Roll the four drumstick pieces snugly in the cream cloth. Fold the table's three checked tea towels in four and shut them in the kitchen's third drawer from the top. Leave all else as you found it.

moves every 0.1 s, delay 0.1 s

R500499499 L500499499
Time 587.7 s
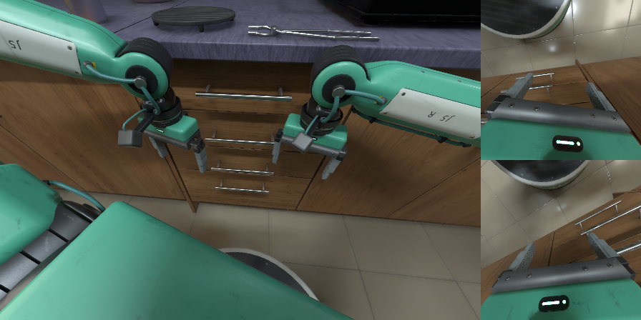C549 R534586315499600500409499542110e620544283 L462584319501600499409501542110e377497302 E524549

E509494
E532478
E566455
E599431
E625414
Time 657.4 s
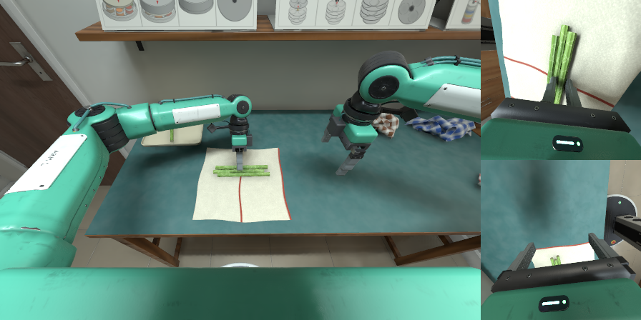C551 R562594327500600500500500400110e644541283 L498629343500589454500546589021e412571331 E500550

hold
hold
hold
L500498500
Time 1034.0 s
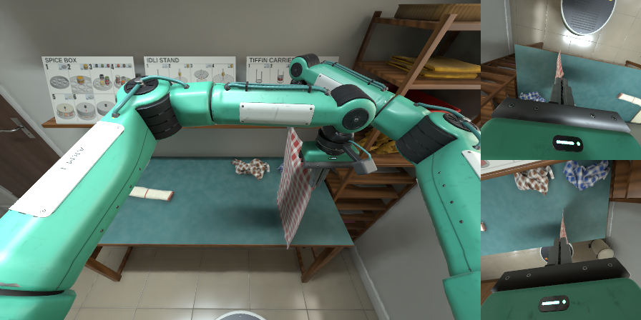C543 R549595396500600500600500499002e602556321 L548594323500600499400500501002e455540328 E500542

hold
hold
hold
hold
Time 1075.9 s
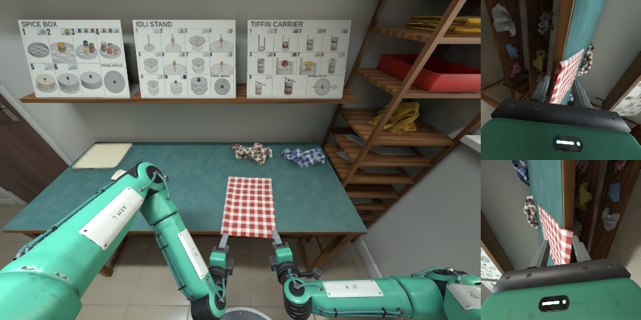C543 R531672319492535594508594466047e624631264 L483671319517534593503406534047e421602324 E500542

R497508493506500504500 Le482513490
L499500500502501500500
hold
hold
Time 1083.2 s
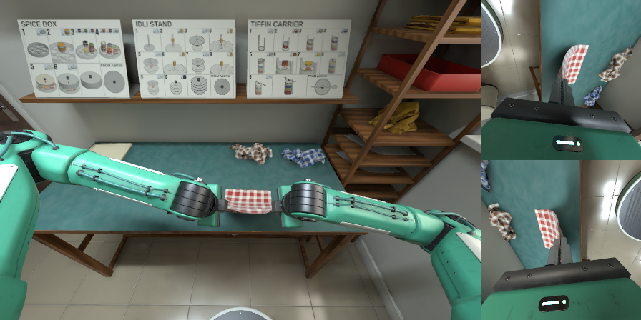C543 R530628327490591539502540408003e623604297 L483626327521590538506460592003e381557318 E500542

R499463488484500500500e499455524 L500462488484500500500
R500464489484500500500e503453519 L500464488484500500500
R500471489488500500500e503459513 L500471488488500500500
R500478490492500500500e502466508 L500478490492500500500
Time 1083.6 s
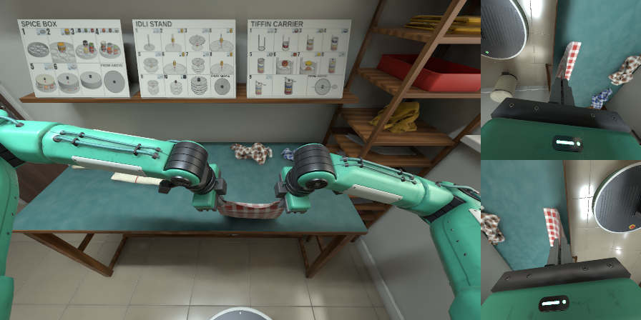C543 R530613322490598518502518402003e623585305 L483611323521596517506481598003e379547315 E500542

R500482491494500500500e502473505 L500482491495500500500
R500484493495500500500e502481503 L500484492495500500500
R500492499 L500492499
R500501506 L499501507
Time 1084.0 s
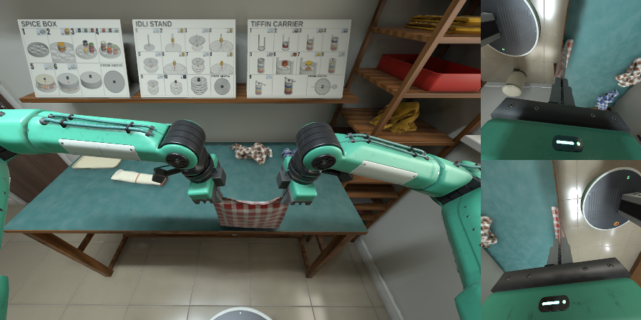C543 R530606320490599510502511401003e624577307 L483604320521597509507489599003e379544315 E500542

R500506510 L499506511
R500505511 L499505511
R500502506 L500503506
hold
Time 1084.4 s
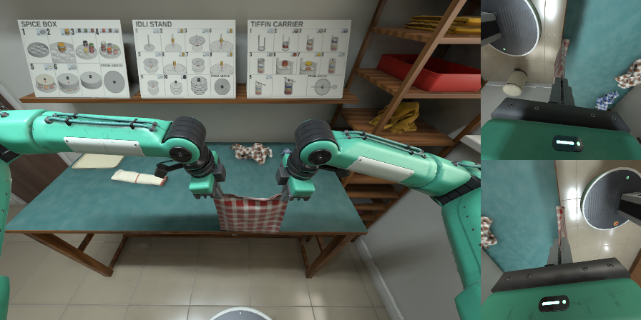C543 R530608324490599510502510401003e623578307 L483606324521597509506490599003e379546315 E500542

hold
hold
hold
hold
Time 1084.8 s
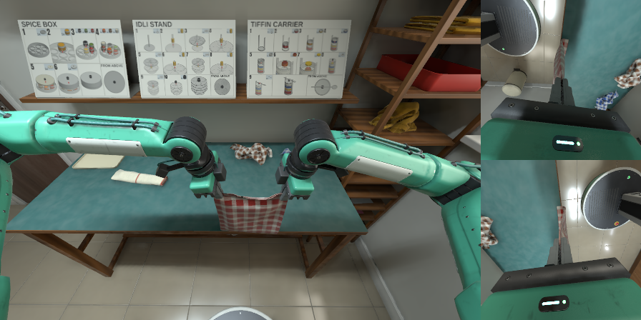C543 R530608324490599510502510401003e623578307 L483606324521597509506489599003e379546315 E500542

hold
L501499499
hold
hold
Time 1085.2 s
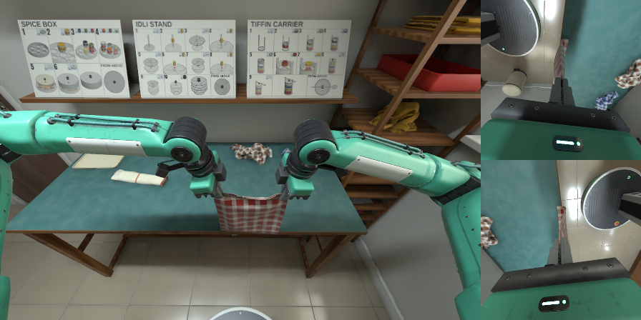C543 R530608324490599510502510401003e624578307 L483606324521597509506489599003e379546315 E500542

hold
R499500499
hold
hold
R500499499
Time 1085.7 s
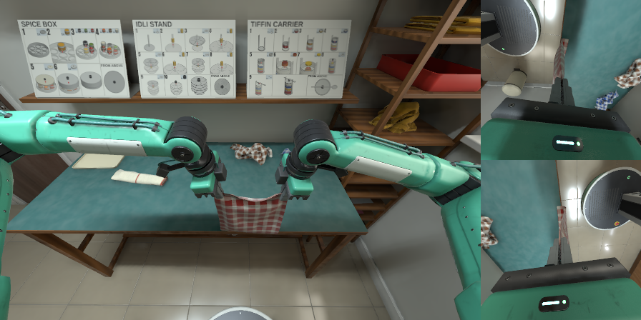C543 R529609324490599510502510401003e623578307 L483606324521597509506489599003e379546315 E500542

hold
hold
hold
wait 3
R500490495 L500490495
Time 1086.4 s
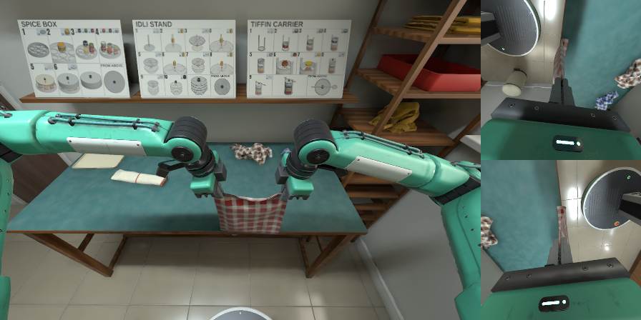C543 R529608324490599510502510401003e623578307 L483606324521597509506489599003e379546315 E500542

R500480492 L500481492
R500476490e501480503 L500476490
R499479490e503475502 L499479490
R499491493e504484500 L500492493
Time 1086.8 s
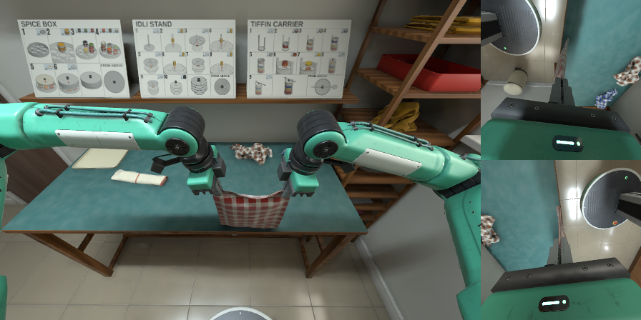C543 R529600321490599510503511401003e624570308 L483598321521597509506489599003e379542314 E500542

R500505496 L500505496
R500512497 L500512497
R500512498 L500512498
R500510502 L500510501
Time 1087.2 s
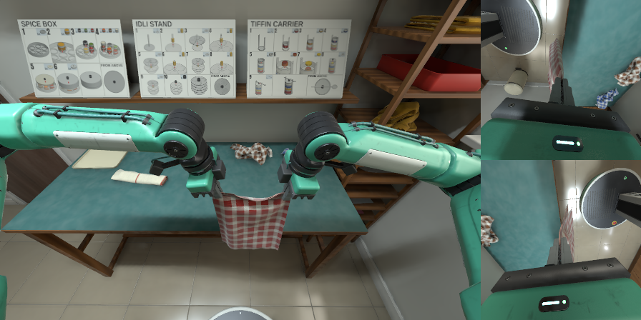C543 R529604320490599510503510401003e624571307 L483602320520597509506489599003e379544315 E500542

R500509507 L500509506
R500508509 L499508510
R500507509 L499507510
R500504505 L500504505
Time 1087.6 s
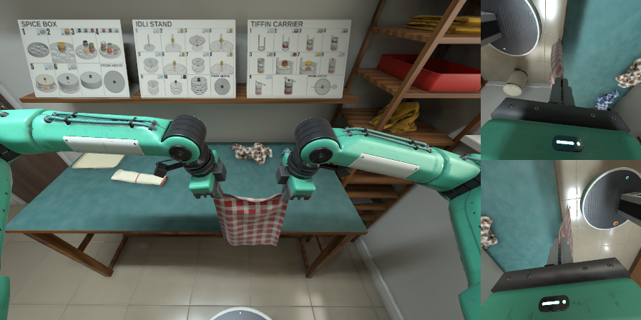C543 R529607323490599510503510401003e624573307 L483605324521597509506490599003e379547315 E500542

L500501500
hold
hold
hold
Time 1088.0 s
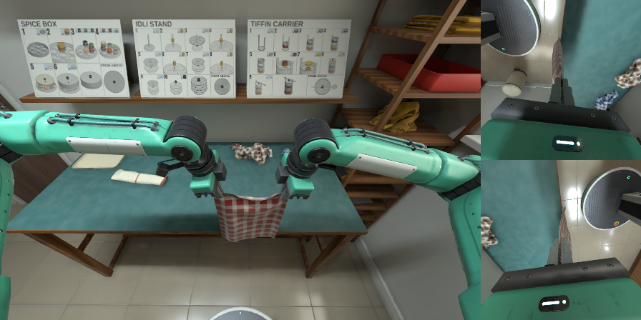C543 R530608324490599510503510401003e624574307 L483606324521597509506489599003e379547315 E500542

hold
hold
hold
hold
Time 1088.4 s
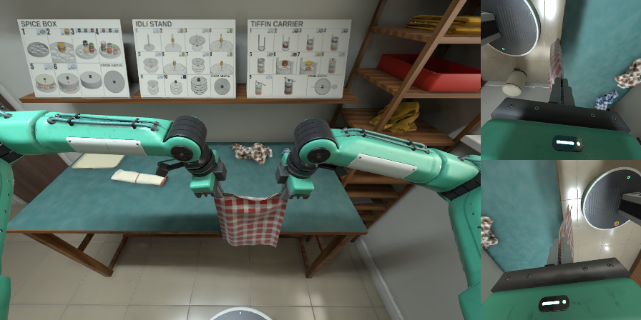C543 R530608324490599510503510401003e624574307 L483606324521597509506489599003e379547315 E500542

hold
hold
hold
hold
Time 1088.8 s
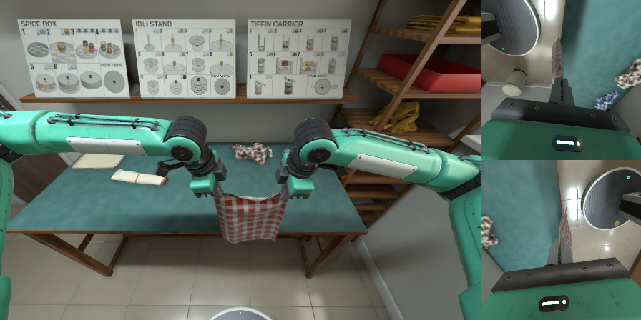C543 R530608324490599510503510401003e624574307 L483606324521597509506489599003e379547315 E500542

hold
hold
hold
hold
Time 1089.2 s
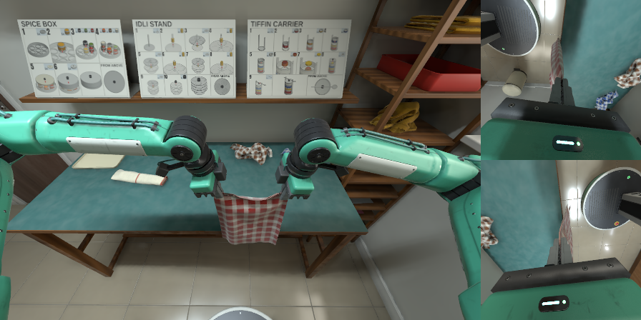C543 R530608324490599510503510401003e624574307 L483606324521597509506489599003e379547315 E500542

hold
hold
hold
hold
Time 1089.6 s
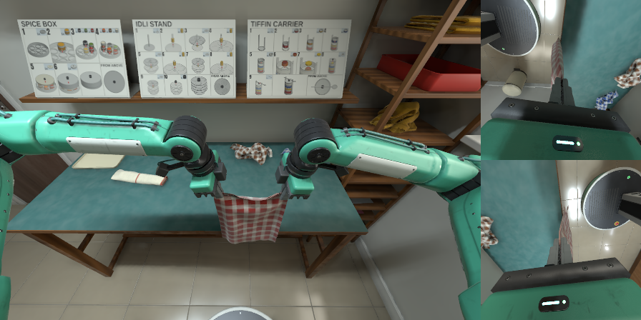C543 R530608324490599510503510401003e624574307 L483606324521597509506489599003e379547315 E500542

hold
hold
hold
hold
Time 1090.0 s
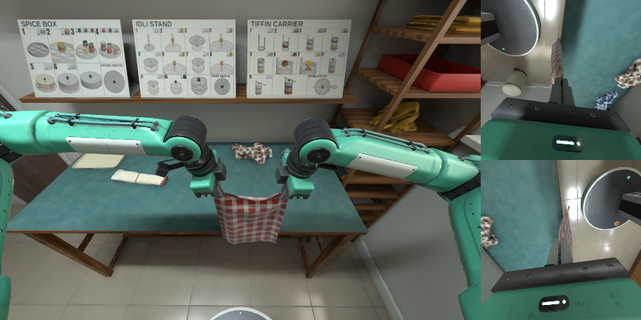C543 R530608324490599510503510401003e624574307 L483606324521597509506489599003e379547315 E500542

hold
hold
hold
hold
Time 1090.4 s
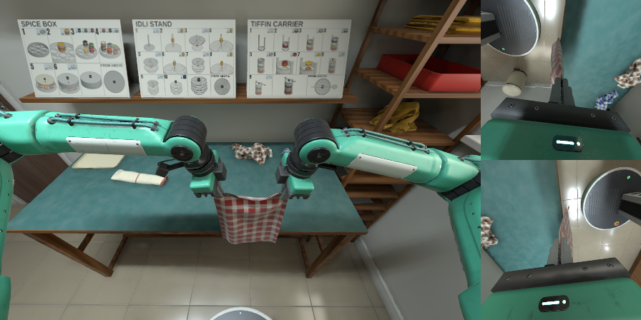C543 R530608324490599510503510401003e624574307 L483606324521597509506489599003e379547315 E500542

hold
hold
R500503503 L500503504e502500501
R500507508 L499508508
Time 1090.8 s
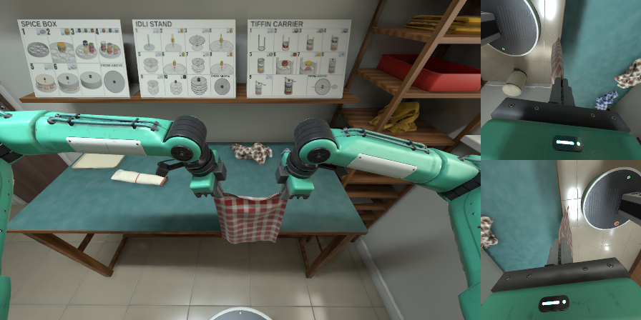C543 R530608324490599510503510401003e624574307 L483606325520597509507489599003e379547316 E500542

R501510510 L499510510
R500510511 L499510511
R500508517502501500500 L499507518502500500500
R500506524504500500500 L499506525504500500500
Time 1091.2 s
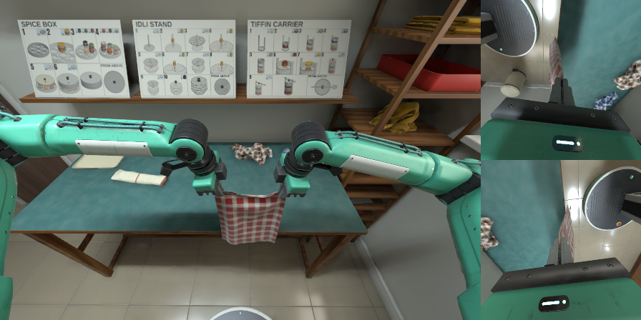C543 R530613330491599511502511401003e624576307 L483611331521597510506489599003e379549316 E500542

R500505528505500500500 L500505528505500500500
R500505528505500500500 L500505529505500500500
R500506525505500500500 L500506526505500500500e504503503
R500508522505500500500 L500508523505500500500e504503503
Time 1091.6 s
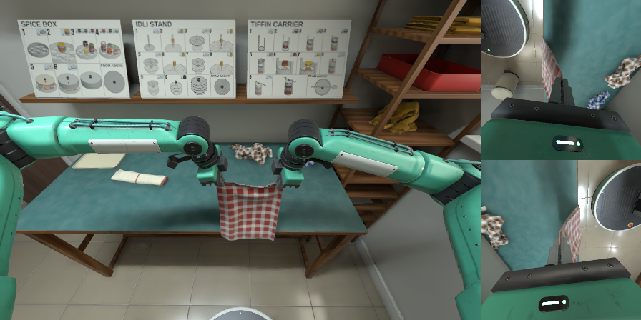C543 R530616343491598518502518402003e623577307 L483614344521596517507481598003e381551317 E500542

R500508521505500500500 L500509521505500500500e504504503
R500508520504500500500 L499509521504500500500
R499508521504500500500 L499509522504499500500
R499510521505500500500 L499510522505499500500
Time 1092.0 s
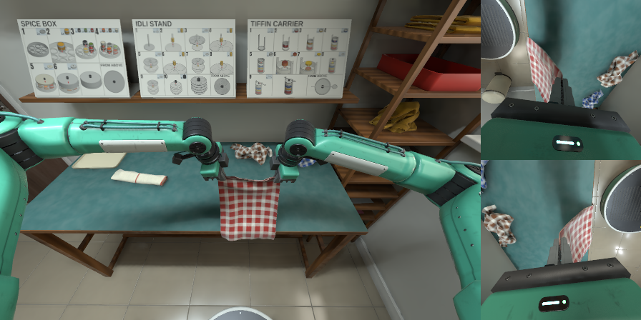C543 R530619351491597523502523403003e622579308 L483618353521595522506477597003e382553318 E500542

R500514521505500500500 L500514523505500500500
R501518522506500500500 L500519523506500500500
R500521522506500501500 L500522524506500500500
R500521522506500500500e496507501 L500522523507500500500
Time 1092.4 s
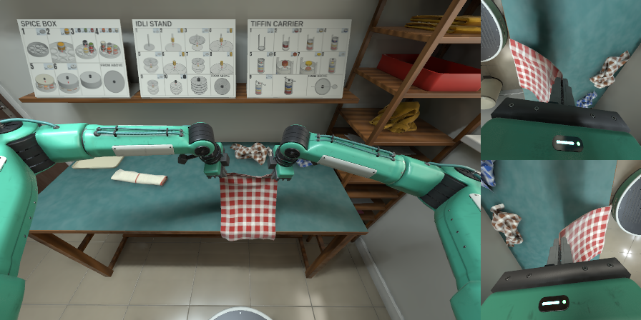C543 R530627361490595530502531405003e621583308 L483625363521593529506469595003e384558320 E500542

R500521517506500500500 L499521518506500500500
R499519513506500500500 L499520513506500500500
R500520510505500500500 L500520511505500500500
R500517510505500500500 L500519510505500500500e506510503
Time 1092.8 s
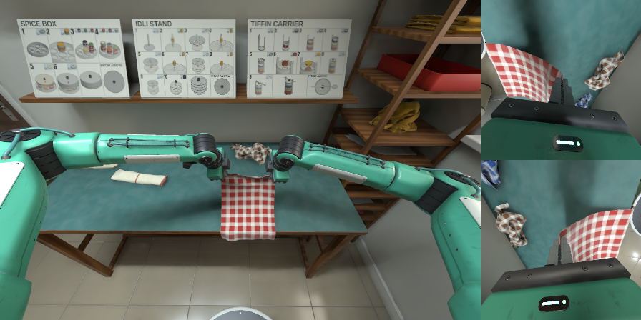C543 R530636368491592538502538407003e620587307 L483635370521591536506462592003e386564321 E500542

R500511506 L500512506
L500503502
hold
hold
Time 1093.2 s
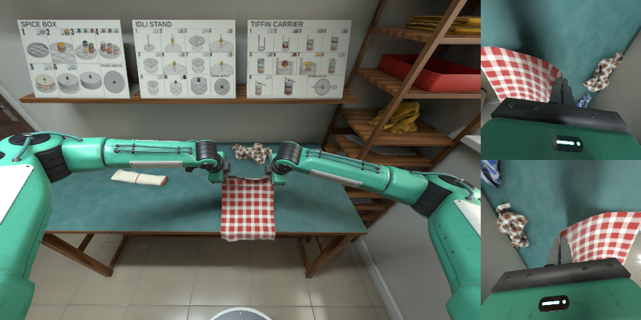C543 R530640369491591540502540408003e619588307 L484639372521590539506459591003e387565321 E500542

hold
hold
R500499505 L499499506
R500499512 L499499512
R500499515 L500499514
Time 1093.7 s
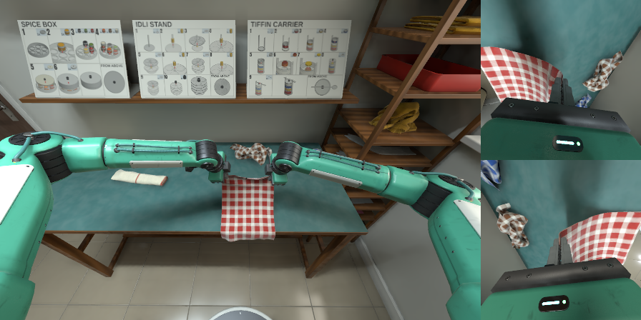C543 R530640371491591540502540408003e618588308 L483638374521590539506459591003e387565322 E500542

R500499514 L500499513
R500499508 L500499508
R499498502501500500500 L500499502501500500500
hold
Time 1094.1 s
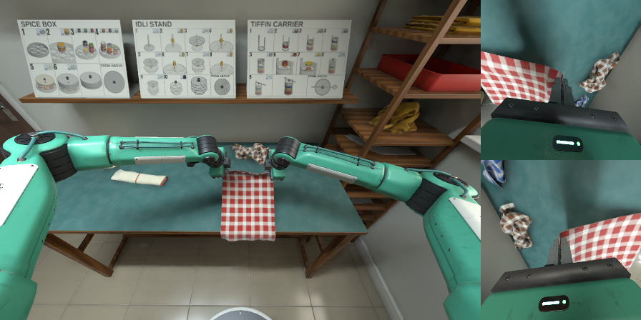C543 R530640376491591540502540408003e617588309 L484639378521590538506460591003e389566322 E500542

hold
hold
hold
hold
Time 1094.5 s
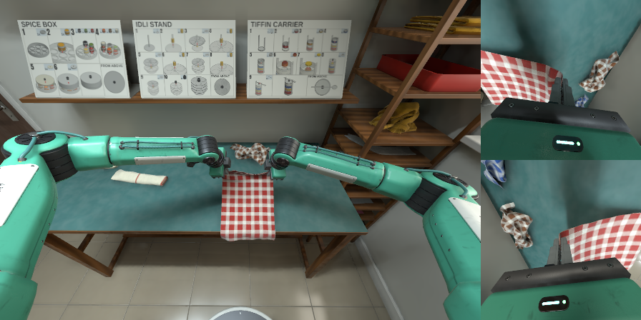C543 R530640376491591540502541409003e617588309 L484639378521590539506459591003e389566322 E500542

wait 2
R500499504 L500498504
R500499509 L500499509
R500499511 L500499511
R500499510 L499499510
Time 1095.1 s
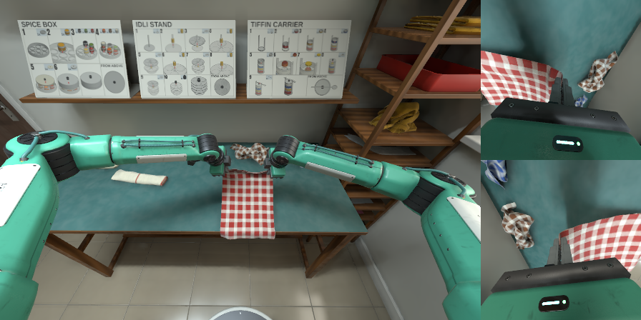C543 R530640379491591540502540409003e616588310 L484639381521590539506459591003e390566323 E500542

R500498506 L499498506
hold
hold
hold
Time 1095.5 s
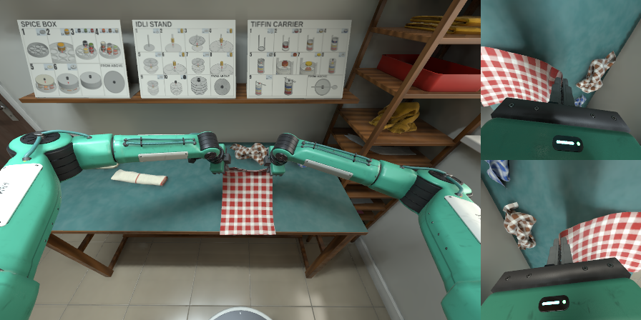C543 R530639381491591540502541409003e615588310 L484638383521590539506459591003e390566323 E500542

hold
hold
hold
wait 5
R500489488498500500500 L500489488498500500500
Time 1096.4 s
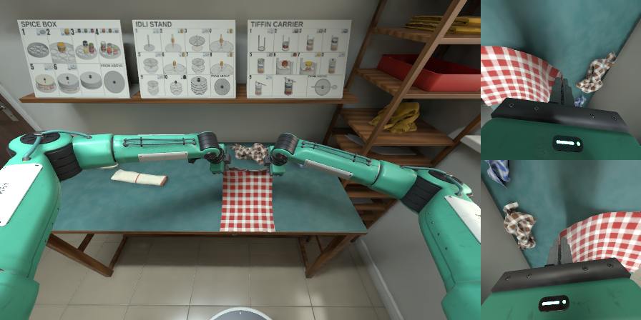C543 R530640381491591540502541409003e615588310 L484638383521590539506459591003e390566323 E500542

R500478477496500500500 L500478477496500500500
R500472472496500500500e502494500 L500471471495500500500e493483496
R500474472495500500500e505489500 L500472471495500500500e493482497
R500475473495500500500e506485500 L500473472495500500500
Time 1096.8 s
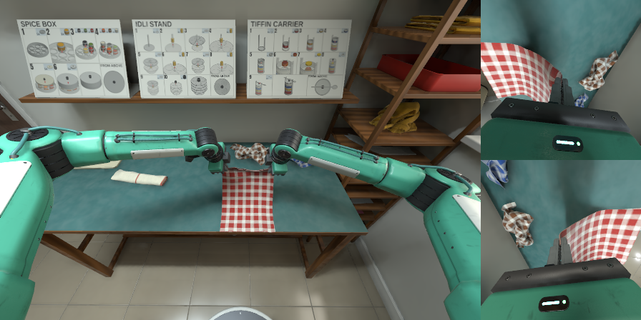C543 R530630371491593535502535406003e618584310 L483628373521592533506465593003e387559321 E500542

R500474473495500500500 L501473472495500500500
R499474471494500500500 L501474470495500500500
R500475468494500500500 L500475467494500500500
R500476467494500500500 L500475466493500500500
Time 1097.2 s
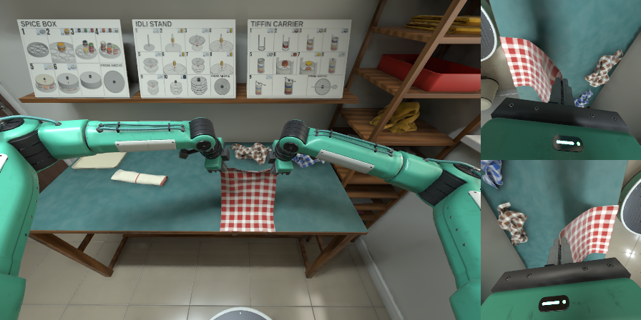C543 R530620361490595528502528404003e621579309 L483619362521594528506471595003e384553319 E500542

R500476468493500500500 L500475466493500500500
R500476468493500500500 L500475467493500500500e495485495
R500477468494500500500 L500477467493500500500
R500482468495500500500 L500481467495500500500
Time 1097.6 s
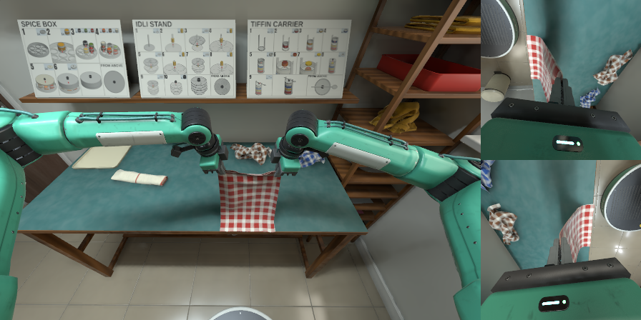C543 R530610348490598520502520402003e622574308 L483608349521596518506480598003e381547317 E500542

R499486469495500500500 L501486468496501500500
R499488470496500499500 L500489469496500500500
R500489470497500499500e503492499 L500489469496500500500
R500489470497500500500 L500489468497500500500
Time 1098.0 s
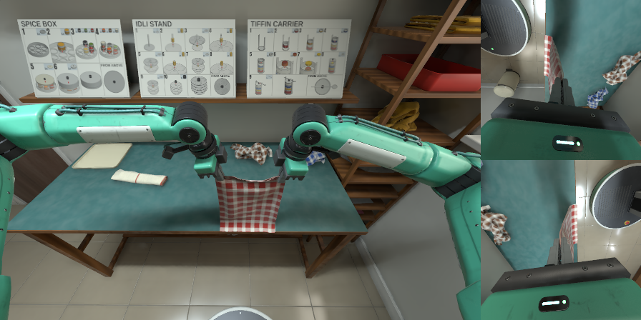C543 R530604335491599514502514401003e623572308 L483602336521597513506486599003e380545315 E500542

R500490470496500500500 L500490470497500500500
R500495476 L500495476
R500500484 L500500484
R499503488 L500503487e500497499
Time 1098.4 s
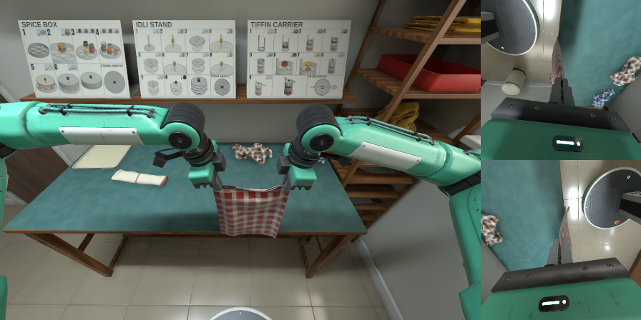C543 R530602325490599510502511401003e624571308 L483600325520597510506489599003e379543315 E500542

R499504489 L500504489e499498499
R500506493 L500506493
R500509499 L500509499
R500511502 L500511502
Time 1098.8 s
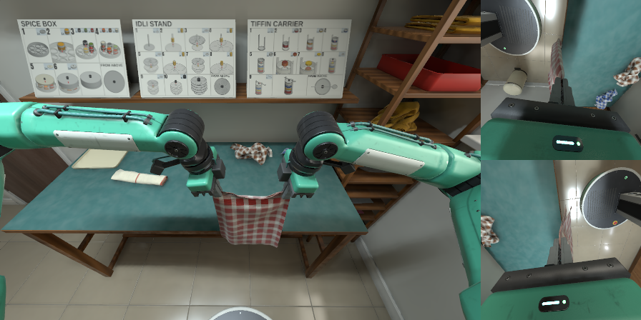C543 R530604321490599510502511401003e624572307 L483602322521597510506489599003e379543315 E500542

R500511503 L500510503
R500506501 L500506501
R500501499
hold
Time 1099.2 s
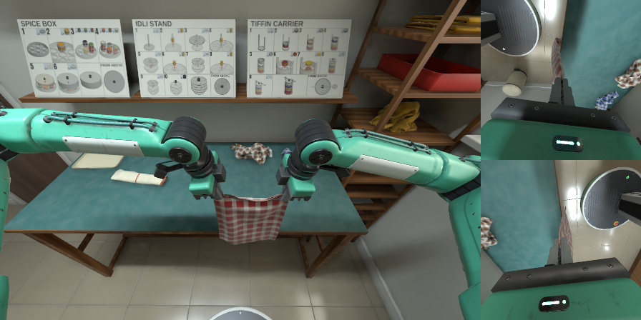C543 R530608322490599510502510401003e625574306 L483606323520597509506489599003e379545315 E500542

hold
hold
R500500510501500500500 L499500510
R500500520502500500500 L499500520502500500500
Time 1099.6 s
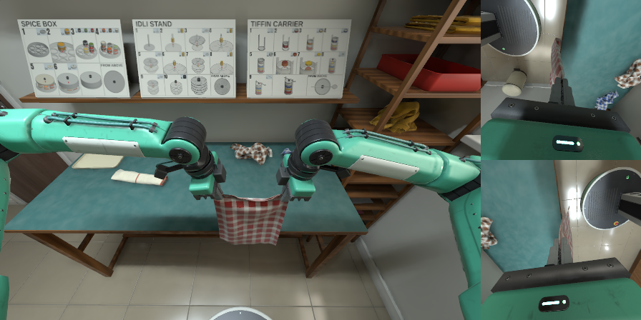C543 R530608323490599510502510401003e625574307 L483606323520597510506489599003e379545315 E500542

R500500524502500500500 L500501525
R499500524503500500500 L500501524503500500500
R500501523503500500500 L500501523503500500500
R500501522503500500500 L499500522503500500500
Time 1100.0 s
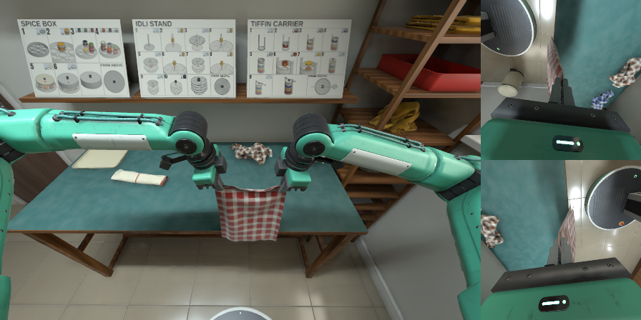C543 R530608333490599514502514401003e623574307 L483606334520597512506486599003e380547316 E500542

R500501521 L499501522503500500500e503500502
R500502521503500500500 L500502522503500500500
R500505521504500500500 L500505522503500500500
R500508521504500500500 L500508521504500500500
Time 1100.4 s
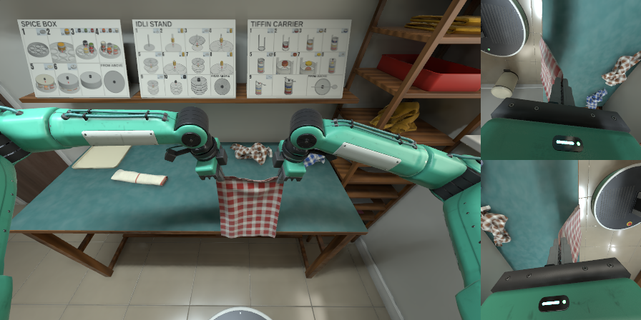C543 R530610343490598517502517402003e622575308 L483608343521597516506482598003e381548317 E500542

R499510520504500500500 L500510521504500500500
R499510520504500500500e497502502 L500510521504500500500
R500509520505500500500 L499511521504500500500
R500509520505500500500 L499511521505500500500
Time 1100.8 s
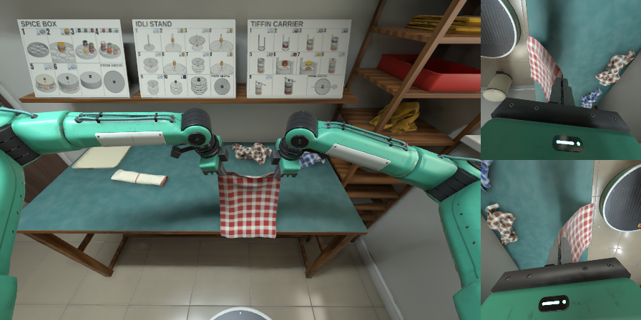C543 R530614352491597522502522403003e621576309 L483612353521596521506477597003e382551318 E500542

R500512517504500500500 L499513518505500500500
R500515514504500500500 L500515515504500500500
R500517512504500500500 L500516513504500500500e503508503
R500517511505500500500 L500516513504500500500e504506503
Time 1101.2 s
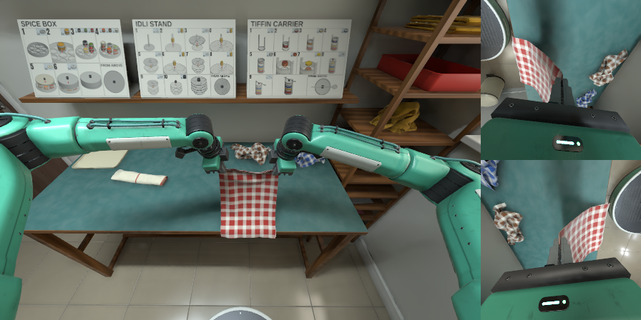C543 R530620359491596528502528404003e621579309 L483618361521594526507472596003e384555319 E500542

R500516512505500500500 L500516513505500500500
R500517512504500500500 L500517513505500500500
R500519511504500500500 L499520511505499500500
R500522509505500500500 L499524509505500500500
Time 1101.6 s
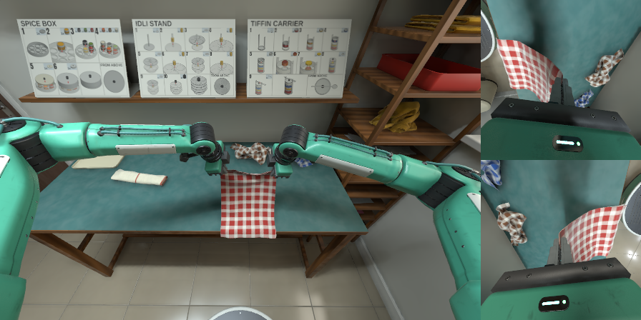C543 R530629365491594534502534406003e620583308 L483627367521592533506465593003e385558320 E500542

R500524508505500500500 L500526508505500500500
R500523507505500500500 L500525507504500500500
R500515503 L500515504503500500500
hold
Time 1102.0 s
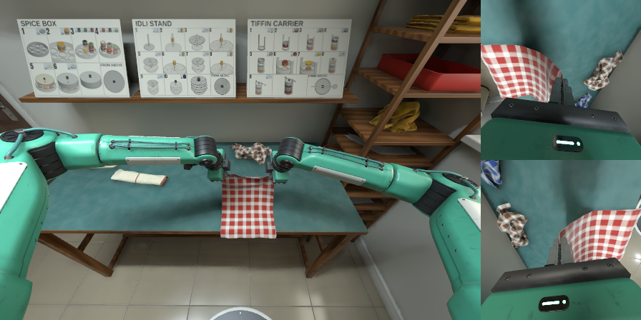C543 R530638368491591539503540408003e620588307 L483637370521590538506460592003e386564321 E500542

hold
hold
hold
hold
